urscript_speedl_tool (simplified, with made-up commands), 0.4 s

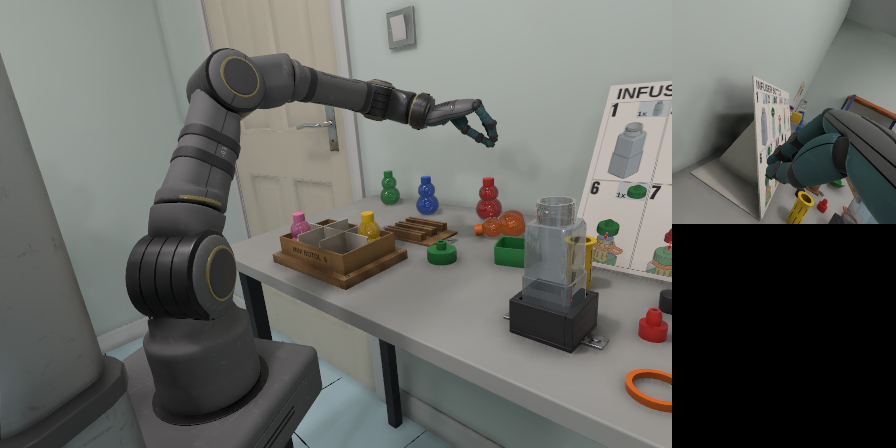R 261 115 769, 62 79 -4, 60 -50 -63, 0, tips 13 34 105, 18 43 106, 3 42 106. Base. Camera 314, -4 29 95, 99 13 0

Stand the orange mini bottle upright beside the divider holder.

speedl(in_tool([0.015, -0.030, 0.000, 0.01, -0.02, -0.18]), a=5)
rq_move(185)
set_thumb([-0.001, -0.054, 0.004])
set_index([0.003, 0.053, 0.006])
set_middle([0.001, 0.050, 0.005])
set_base([0.000, 0.000, 0.000])
